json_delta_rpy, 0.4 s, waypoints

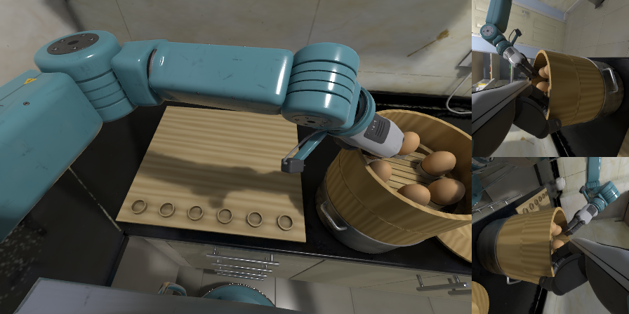R 366 -397 232, 58 -13 -81, 23 97 1, 14, tips 16 32 124, 22 60 125, 5 61 124. L 417 -182 232, 58 -13 -81, 23 97 0, 12, tips 16 -33 123, 22 -60 124, 5 -61 124. Base. Head 6 54. Camera 147 8 535, 58 6 -81, 11 -99 0

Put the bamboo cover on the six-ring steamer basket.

{"right": {"position": {"x": 0.0, "y": -0.1, "z": 0.1}, "rotation": {"roll": 0.1, "pitch": -0.1, "yaw": 0.0}, "grip": 0.19, "thumb": {"thumb_x": -0.6, "thumb_y": -1.2, "thumb_z": 0.5}, "index": {"index_x": -0.4, "index_y": 1.9, "index_z": 0.2}, "middle": {"middle_x": 0.0, "middle_y": 1.3, "middle_z": 0.5}}, "left": {"position": {"x": 0.1, "y": 0.1, "z": -0.1}, "grip": 0.19, "thumb": {"thumb_x": -0.6, "thumb_y": 2.0, "thumb_z": 0.5}, "index": {"index_x": -1.0, "index_y": -2.9, "index_z": 1.0}, "middle": {"middle_x": -0.7, "middle_y": -2.3, "middle_z": 1.4}}, "base": {"forward": 0.0, "left": -0.1, "turn_left": 0.0}, "head": {"pan": -2.8, "tilt": -0.4}}
